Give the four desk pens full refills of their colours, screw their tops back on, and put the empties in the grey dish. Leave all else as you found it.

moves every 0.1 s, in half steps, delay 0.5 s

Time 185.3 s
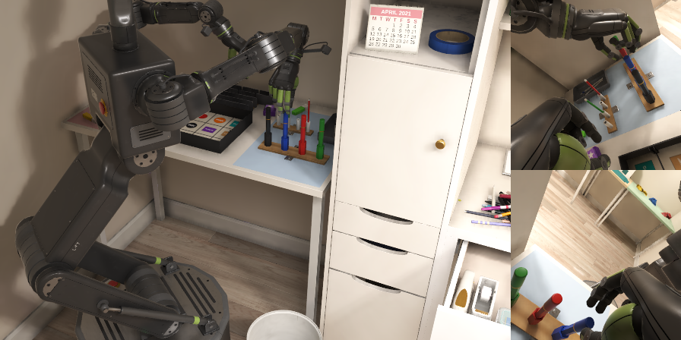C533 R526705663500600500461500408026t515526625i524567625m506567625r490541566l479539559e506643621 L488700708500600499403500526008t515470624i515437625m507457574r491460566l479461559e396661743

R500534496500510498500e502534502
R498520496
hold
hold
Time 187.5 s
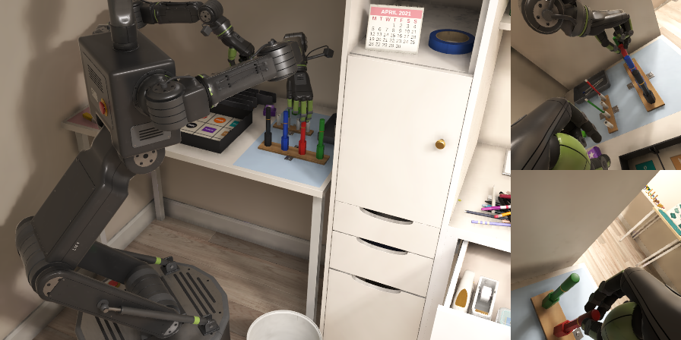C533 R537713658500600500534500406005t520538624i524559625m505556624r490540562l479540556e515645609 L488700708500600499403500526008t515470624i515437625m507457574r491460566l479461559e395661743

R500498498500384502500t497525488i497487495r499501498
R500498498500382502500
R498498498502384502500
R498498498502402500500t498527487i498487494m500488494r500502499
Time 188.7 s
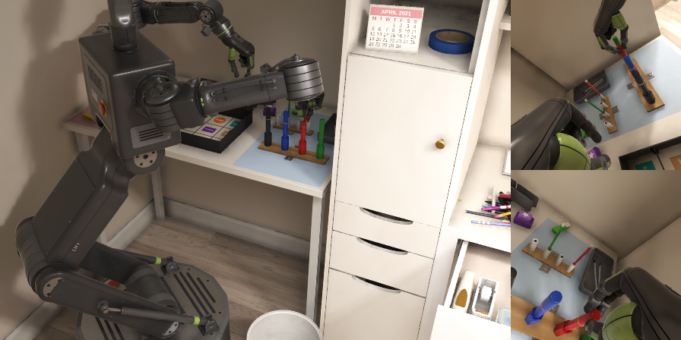C533 R536712658500600500544500590005t513538623i525556624m507560625r490543556l478541551e525639563 L488700708500600500403500526008t515470624i515437625m507457574r491460566l479461559e395661743

R500498500500506500500t499500500i500501500m500501500
R500498500500508500500t499498500i500503500m499503500
R500498498500512500500t500497499i500504500m499505500
R500498498498534500500t501494499i500507500m500507500r500499502l500499502
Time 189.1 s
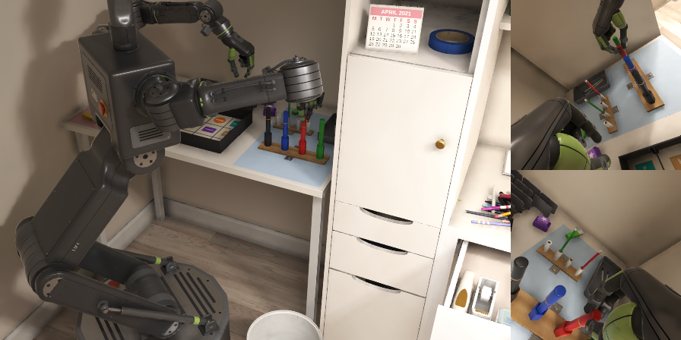C533 R536712658500600501539499592004t513538623i524556624m505559625r490543556l478541551e525639563 L488700708500600500403500526008t515470624i515437625m507457574r491460566l479461559e395661743

R500498498498564500500t502493500i500508501m501503501r500498506l501498505e501500528
R498498498500582500500t501495501i499504501r500499504l500499504
R498498498500598500500t501498501r500497504
R500498500500612498500m501500500r500498504l500500502
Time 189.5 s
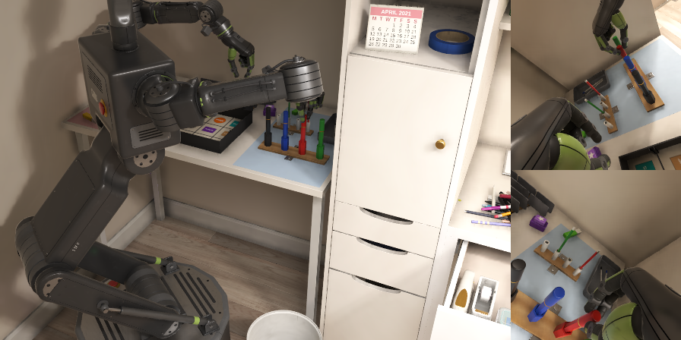C533 R536712658500600501543499590010t513535624i525559624m505561625r490543556l478541551e525639564 L488700708500600500403500526008t515470624i515437625m507457574r491460566l479461559e395661743

R498498500500620498500i500499500
R498498498500622500500e478506609
R498498498498622500500r500501501l500500502
R498498496498622500500r500501501
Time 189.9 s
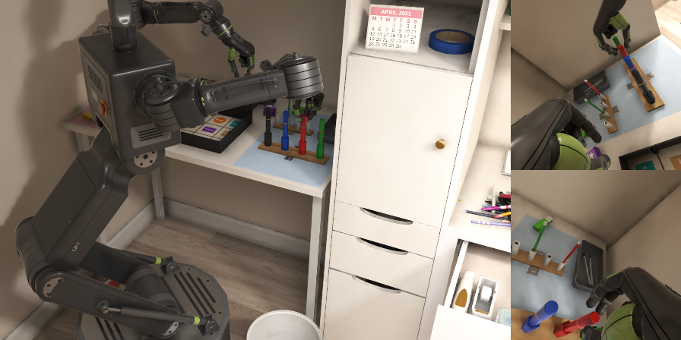C533 R537712658499600500580500559023t514528624i524566625m505565626r490541561l478540555e525639573 L488700708500600500403500526008t515470624i515437625m507457574r491460566l479461559e395661743

R498500496498622500500r500501501
R498500496498620500500r500500501l501500501e466534578
R498498496500620500500
R498496498500620500500l501499501
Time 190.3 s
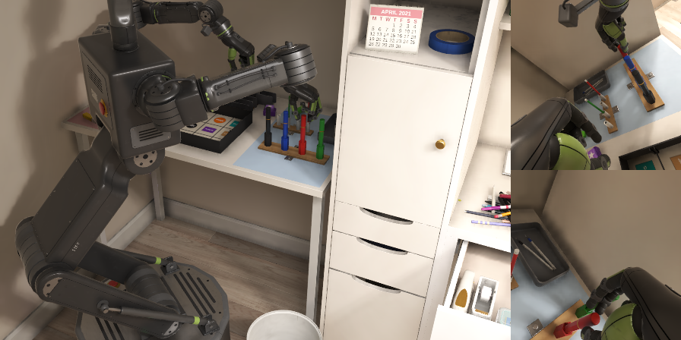C533 R537712658500600501597500476022t515528624i524565625m506565626r490539564l478540557e521640594 L488700708500600500403500526008t515470624i515437625m507457574r491460566l479461559e395661743

R498500496500610500500e466526552
R499502494500598500500e463506550
R502494498502578498500e470504542
R500494500502542498500
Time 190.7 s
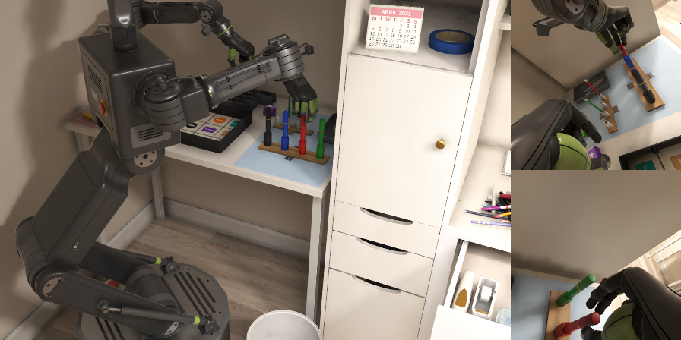C533 R537713658500600500541500409022t515528624i524565625m506565626r490540566l479540559e514648610 L488700708500600500403500526008t515470624i515437625m507457574r491460566l479461559e396661743

hold
hold
hold
Rt500505500i500495500m500494500
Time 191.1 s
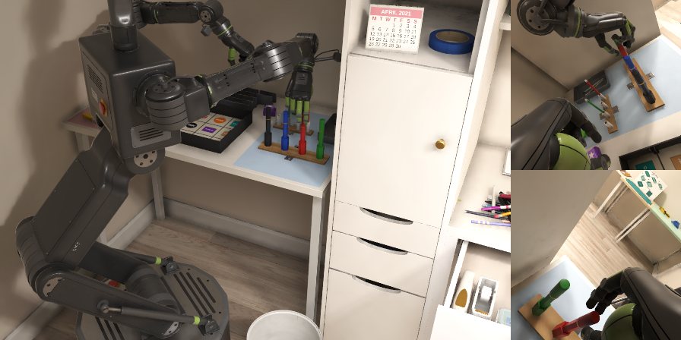C533 R537713658500600499465499406022t515528624i524565625m506565626r490540566l479539560e508651620 L488700708500600500403500526008t515470624i515437625m507457574r491460566l479461559e396661743

R497498494500496500500
Ri500495500m500494500
R500496496502494500500t500504500i500496500
R500498496502492500500t500501500i500499500
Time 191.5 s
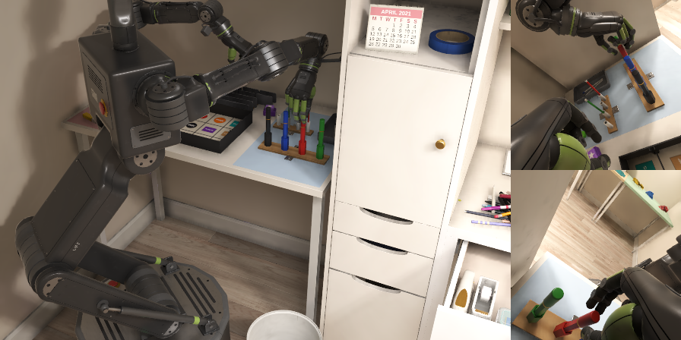C533 R537713658500600499455500411022t515528624i524565625m506565626r490540566l479539560e507652621 L488700708500600500403500526008t515470624i515437625m507457574r491460566l479461559e395661743

R498498496500484500500t501507498i499497499m500496498r500501499l500500499e504502496
R498500496498446502500t501513495i499494497m499493496r500500497l500500497e512502483
R500500496500404502500t502517494i498492497m499491496l501500497e528492465
R500496498502384500500t501515494r500500497
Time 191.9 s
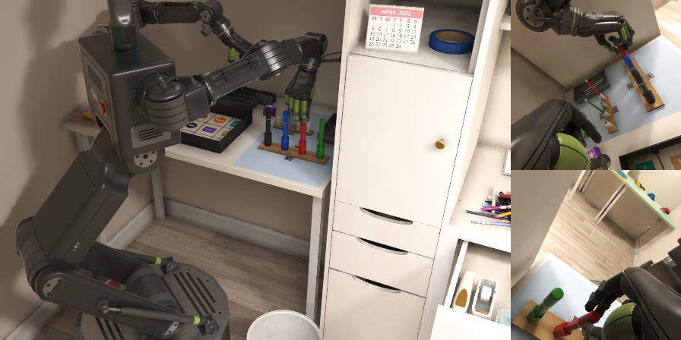C533 R537713658500600500457500410011t515533624i524559626m506559626r490540566l479539560e508651620 L488700708500600499403500526008t515470624i515437625m507457574r491460566l479461559e395661743

R500496498502380498500t500515495i499492498r500500497l501501497
R500496496500380498500i499491497r500500497
R498498496500380500500r500500497l500500498e527462435
R498498498500380500500i498492497r500500497l500500498
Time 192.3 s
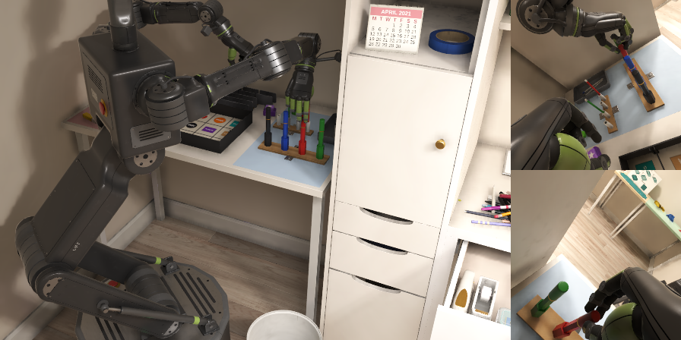C533 R537713658499600499495499400006t516536623i524558625m506556624r490540564l479539557e511649615 L488700708500600499403500526008t515470624i515437625m507457574r491460566l479461559e395661743

R498498498500380500500
R498498496500380500500
R498498496500380502500t499515494m500494497r499501498l500501499
R498498498500380502500
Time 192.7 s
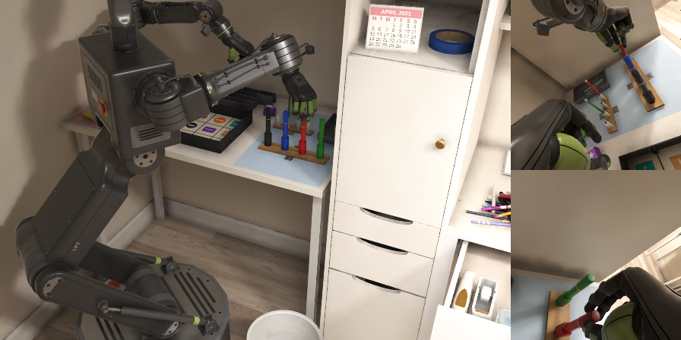C533 R537712658500600500575500434006t516536624i524557625m506556625r490540560l479540554e517639603 L488700708500600499403500526008t515470624i515437625m507457574r491460566l479461559e395661743

R500498498500382500500
R500498498502400500500t499515494i499493497r500502499l500501499e506506425
R500498498502418502500
R498500498500428502500
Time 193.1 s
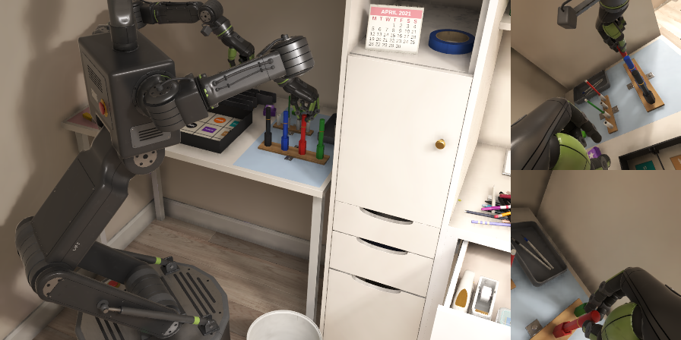C533 R536712658500600500598500517006t516536624i523557625m506556625r490540558l479540553e523635583 L488700708500600499403500526008t515470624i515437625m507457574r491460566l479461559e395661743

R498498498500448500500
R500498498502476500500
hold
Rt498515495r500501499
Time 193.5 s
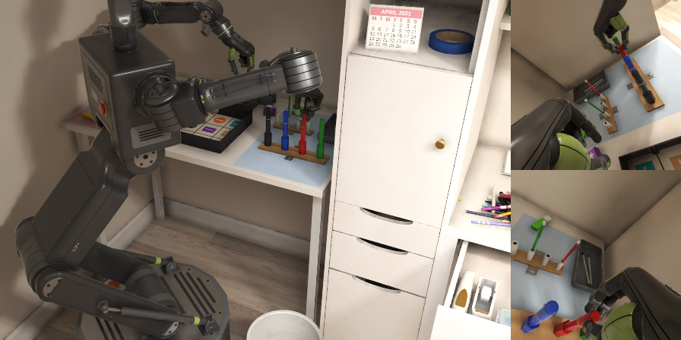C533 R536712658500600500560500580006t516536623i524557625m506556625r490542556l478541551e524636567 L488700708500600499403500526008t515470624i515437625m507457574r491460566l479461559e395661743

Rt498514495
R498498498500506500500t499507498i499497499m500497499
R500498500500514500500t501500500i500501500m500501500r500499500
R498500500498534500500t501498500i500503500m500502500e503508512
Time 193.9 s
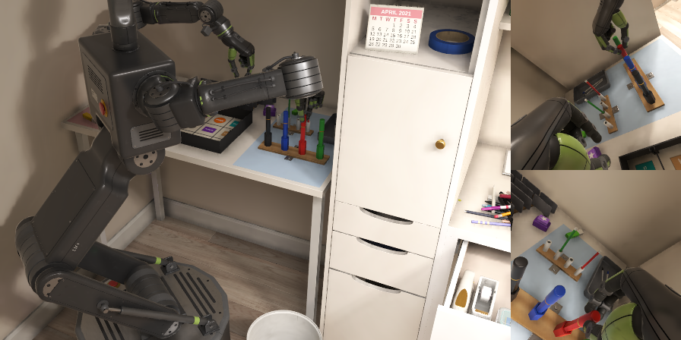C533 R536712658500600500539500592006t516536623i524557625m506556625r490542556l478542551e524637564 L488700708500600500403500526008t515470624i515437625m507457574r491460566l479461559e395661743

R498498498498562500500t501496500i500504500m500504500e506522521
R500498498500582500500i500504500m500504500
R500498500500598500500
R500496500500612498500t500498500i500502500m500504500r500498503l500499504
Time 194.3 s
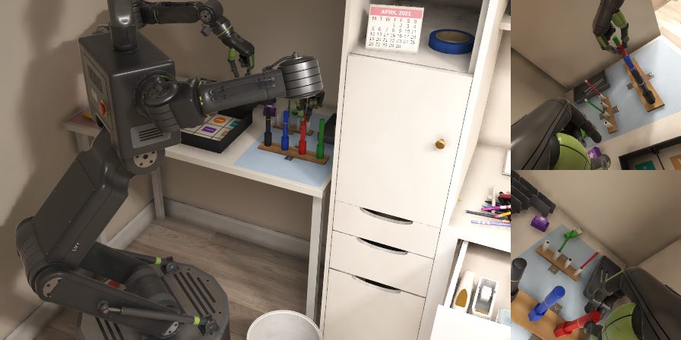C533 R536712658500600500544500590008t515535624i524558625m506557625r490543556l478542551e524637564 L488700708500600500403500526008t515470624i515437625m507457574r491460566l479461559e395661743

R498498500500620498500i500502500r500499506l500499503
R498498498500622498500r500499505l501498506
R498498498498622500500t499498501i500501501
R498498498498622500500r500500502l500500503
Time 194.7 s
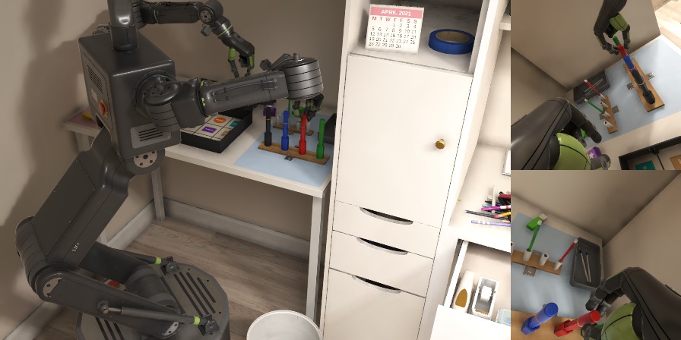C533 R537712658499600500585501553016t516531624i524563625m506562625r490542556l478542551e525640572 L488700708500600500403500526008t515470624i515437625m507457574r491460566l479461559e395661743

R498498496498620500500r500500502l500500502
R498500496498620500500r500500502e463520581
R500500496500620500500r500500502e460514577
R500494498502620498500r500500502
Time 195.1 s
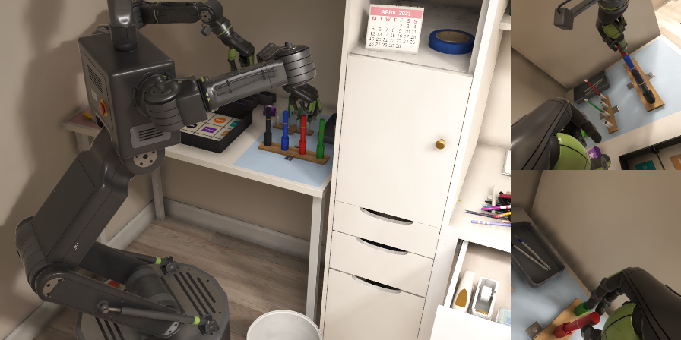C533 R537712658500600501594500467020t515529624i524565625m506565625r490540562l479539557e522642593 L488700708500600500403500526008t515470624i515437625m507457574r491460566l479461559e395661743

R500498496500612500500r500500502e468534552
R499500494500602500500e467520550
R500498498500582500500e466512540
R500494500502544500500
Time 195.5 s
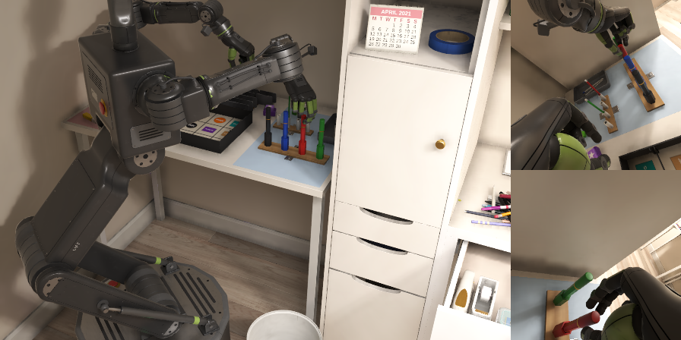C533 R537713658500600500533500406022t515528625i524565626m506565625r490540564l479539559e514647610 L488700708500600500403500526008t515470624i515437625m507457574r491460566l479461559e396661743

R498496498502512500500
hold
hold
R499498494t500506500i500494500m501496500
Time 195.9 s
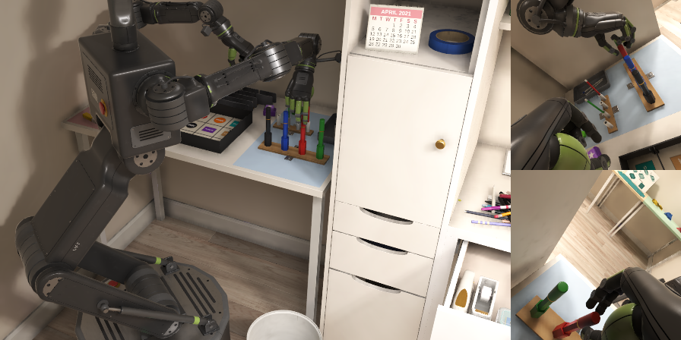C533 R537713658500600499459499409022t515528625i524565626m506565625r490540566l479539559e508651620 L488700708500600500403500526008t515470624i515437625m507457574r491460566l479461559e396661743

R499498494500496500500
Rt500506500i500494500m500495500
R498498496500494500500i500498499m500498500
R498498496500492500500t501506498i499496498m500498499r500500499
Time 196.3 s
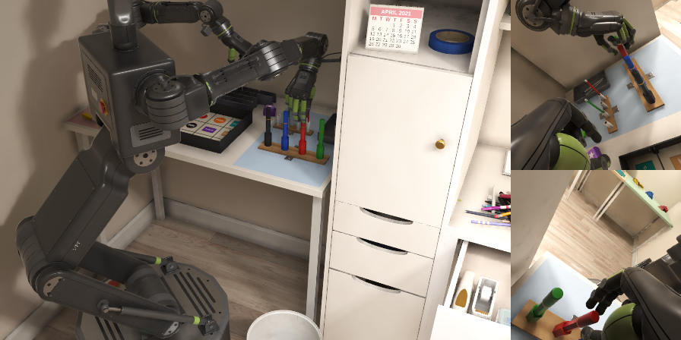C533 R537713658500600500455500411022t515528625i524565626m506565625r490540566l479539559e508651620 L488700708500600500403500526008t515470624i515437625m507457574r491460566l479461559e395661743

R500498496500484500500t501511496i499494498m500496498r500500497l500500498e503504494
R499500494500446500500l501500497e518498478
R497500494500404500500t501511496i499493498m499495498r500500497e530490462
R498496498502384500500t501513496r500500497l501501498
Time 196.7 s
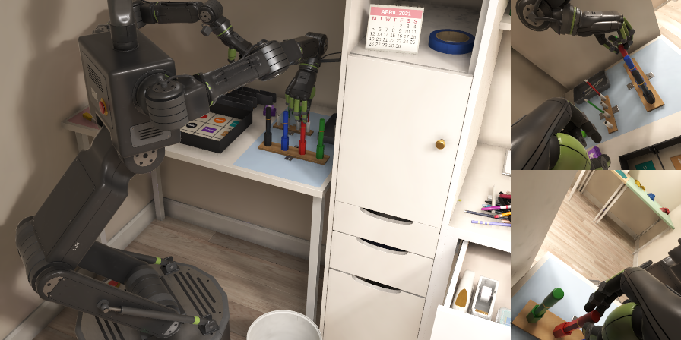C533 R537713658500600500457499410010t515534625i524559626m506560625r490540566l479539559e508651620 L488700708500600499403500526008t515470624i515437625m507457574r491460566l479461559e395661743

R500496498502380500500t502515495i498493498m500495498r500500497l500500498
R500498496500380500500t502516494i498492497r500500497l500500498
R498500496500380500500t502516494m500494497r500500497l500500498
R498498496500380500500l500501498
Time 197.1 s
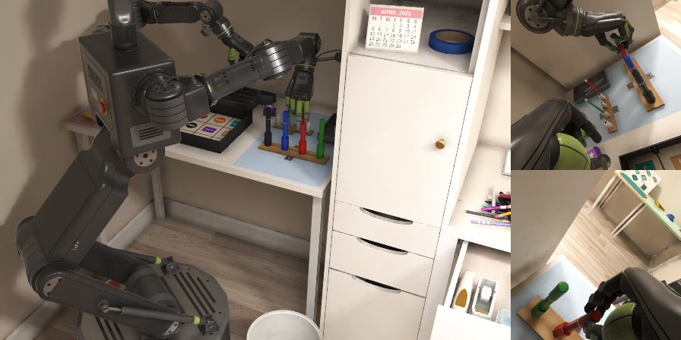C533 R537713658500600499495499400007t515535624i524557625m506558624r490540563l479539556e512649615 L488700708500600499403500526008t515470624i515437625m507457574r491460566l479461559e395661743

R498498496500380500500r499501498l500501498
R498498498500380500500
R498498498500380502500
R498498496500380502500r500501499l500501499
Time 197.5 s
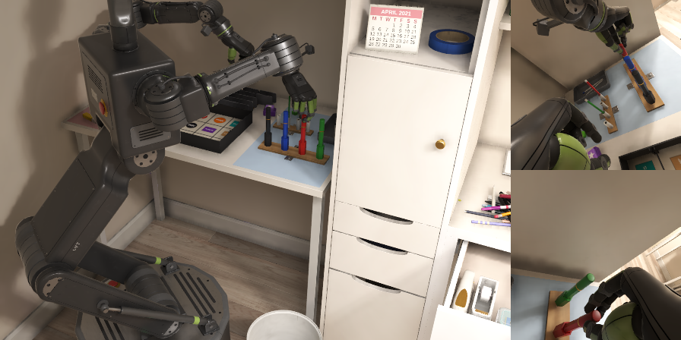C533 R537712658500600500575500434006t515536624i524557625m506558624r491540559l479540554e517639602 L488700708500600499403500526008t515470624i515437625m507457574r491460566l479461559e395661743

R500498496500384500500
R500498496502400500500
R500498498502418502500r500502499
R500500498500428502500
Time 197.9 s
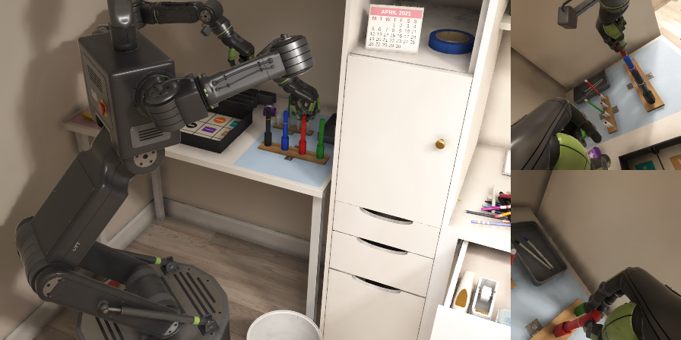C533 R536712658500600500598500518006t515536624i524557625m506558624r490541557l478541552e522635583 L488700708500600499403500526008t515470624i515437625m507457574r491460566l479461559e395661743

R500500498500448500500e500502484
R500498498502476500500
Rt501513495i498493497m500495498
Rt500510497i499494498m500497499
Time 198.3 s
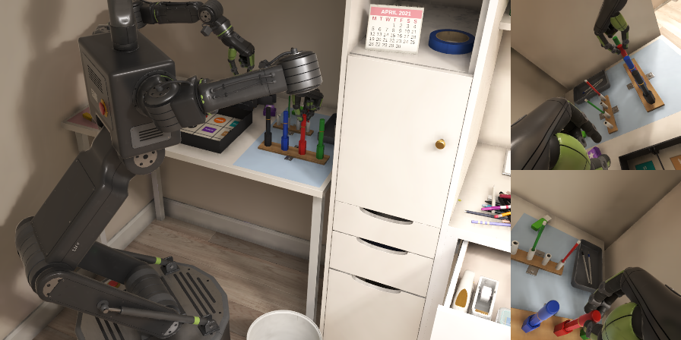C533 R536712658500600500560500580006t515537624i524557625m506558624r490542556l478542551e524637566 L488700708500600500403500526008t515470624i515437625m507457574r491460566l479461559e395661743

hold
R500498500500506500500t500505498i500497499m500498499
R502498500500514500500t501500500i499500500m500500499
R500500500498534500500t501498500i500503500m500502500e503510512
